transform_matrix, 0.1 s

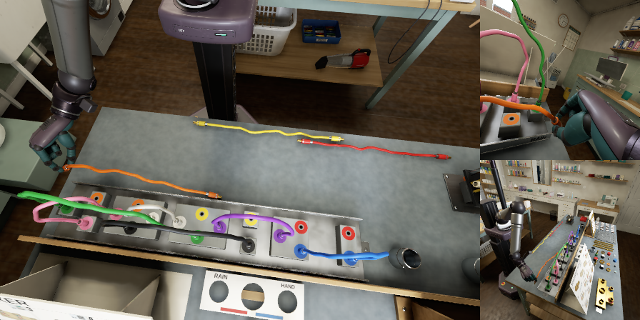R 583 -280 956, 50 4 -86, 74 -53 40, 3, tips 14 33 124, 17 58 126, 7 45 62, -10 43 56, -22 42 51. Base. Camera 751 219 1506, -41 -5 -91, -13 99 1
matrix: 0.442 0.744 0.501 0.583 0.845 -0.533 0.044 -0.280 0.300 0.404 -0.864 0.956; gripper: 0.003; thumb: 0.014 0.033 0.124; index: 0.017 0.058 0.126; middle: 0.007 0.045 0.062; ring: -0.010 0.043 0.056; little: -0.022 0.042 0.051
base: 0.000 0.000 0.000

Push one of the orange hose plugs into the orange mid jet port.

matrix: 0.495 0.664 0.560 0.594 0.720 -0.675 0.164 -0.267 0.487 0.322 -0.812 0.956; gripper: 0.000; thumb: 0.017 0.050 0.119; index: 0.019 0.042 0.119; ring: -0.011 0.043 0.056
